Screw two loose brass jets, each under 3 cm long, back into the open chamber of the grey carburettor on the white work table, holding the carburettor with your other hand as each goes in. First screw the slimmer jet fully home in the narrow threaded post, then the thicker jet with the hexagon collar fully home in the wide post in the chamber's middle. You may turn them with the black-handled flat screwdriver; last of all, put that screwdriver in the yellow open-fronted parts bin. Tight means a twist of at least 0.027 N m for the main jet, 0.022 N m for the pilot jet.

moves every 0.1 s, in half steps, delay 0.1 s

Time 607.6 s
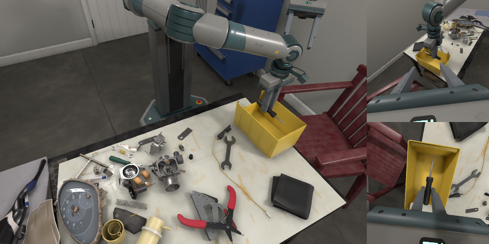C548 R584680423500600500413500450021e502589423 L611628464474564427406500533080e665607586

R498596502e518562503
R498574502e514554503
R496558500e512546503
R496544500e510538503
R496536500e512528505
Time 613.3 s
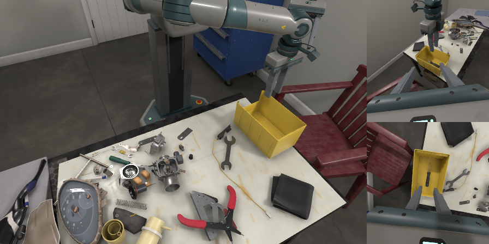C548 R584654423500600500413500451038e499573425 L611628464474564427406500533080e665606586

done
